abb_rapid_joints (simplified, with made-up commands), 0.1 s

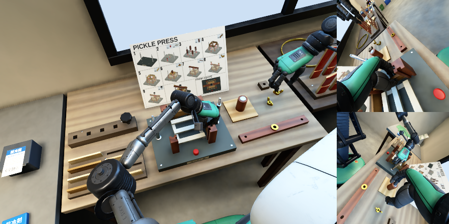R joints 106 61 -109 79 134 -76 -83, 494 -296 197, 0 0 -100, -4 100 0, 43, tips 15 18 125, 24 76 126, 6 76 126, -10 40 66, -22 39 60. L joints 66 27 -74 84 85 -62 -40, 486 -12 66, 3 5 -100, -5 100 5, 5, tips 15 -36 125, 24 -56 126, 6 -57 126, -10 -43 56, -22 -42 51. Torso joints 305. Base. Camera 70 182 796, 59 -6 -81, -24 -97 -10
T_ROB_R: MoveAbsJ [105.9,61.2,-108.7,78.8,134.4,-76.4,-82.9], v10, fine, tool0;
T_ROB_R: g_MoveTo 43.0;
T_ROB_R: Set_thumb [15.1,18.0,124.7];
T_ROB_R: Set_index [23.8,76.0,125.8];
T_ROB_R: Set_middle [6.2,75.9,125.7];
T_ROB_R: Set_ring [-9.8,39.9,65.9];
T_ROB_R: Set_little [-21.5,38.7,59.8];
T_ROB_L: MoveAbsJ [65.5,27.3,-73.5,84.1,84.7,-61.5,-39.8], v10, fine, tool0;
T_ROB_L: g_MoveTo 5.2;
T_ROB_L: Set_thumb [14.7,-36.2,124.5];
T_ROB_L: Set_index [23.9,-55.9,125.7];
T_ROB_L: Set_middle [6.1,-56.8,125.6];
T_ROB_L: Set_ring [-10.1,-42.5,55.8];
T_ROB_L: Set_little [-22.1,-42.3,50.8];
Set_torso [305.5];
Set_base [0.0,0.0,0.0];

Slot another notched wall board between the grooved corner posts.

T_ROB_R: Set_thumb [15.2,18.0,124.7];
T_ROB_R: Set_little [-21.1,39.2,59.5];
T_ROB_L: MoveAbsJ [65.7,27.3,-73.4,84.4,84.7,-61.8,-39.4], v20, fine, tool0;
T_ROB_L: g_MoveTo 7.5;
T_ROB_L: Set_thumb [14.6,-35.7,124.4];
T_ROB_L: Set_index [23.9,-57.9,125.7];
T_ROB_L: Set_middle [6.1,-58.8,125.6];
T_ROB_L: Set_ring [-10.6,-42.0,56.4];
T_ROB_L: Set_little [-21.7,-42.3,50.7];
Set_base [-0.1,0.0,0.0];
